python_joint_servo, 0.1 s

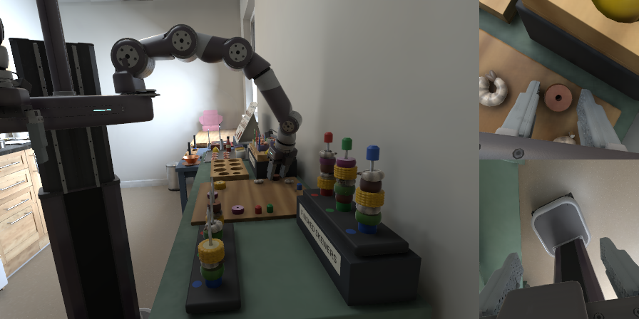R joints -16 7 34 123 0 16 31, 309 -114 231, 0 0 -100, -26 -97 0, 94. L joints 59 76 14 59 -33 45 -43, 222 616 31, -40 7 -91, 18 98 0, 45. Torso joints 887. Base. Camera 921 -23 317, -81 55 -23, 57 82 -4
right.servo_j([-0.287, 0.129, 0.585, 2.148, 0.003, 0.278, 0.545])
right.gripper.move(0.094)
left.servo_j([1.022, 1.335, 0.247, 1.025, -0.571, 0.782, -0.745])
left.gripper.move(0.045)
torso.move(0.887)
base.move(0.000, 0.000, 0.000)

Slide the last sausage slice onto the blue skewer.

right.servo_j([-0.288, 0.129, 0.585, 2.147, 0.003, 0.279, 0.546])
left.servo_j([1.022, 1.337, 0.245, 1.023, -0.570, 0.784, -0.746])
left.gripper.move(0.026)
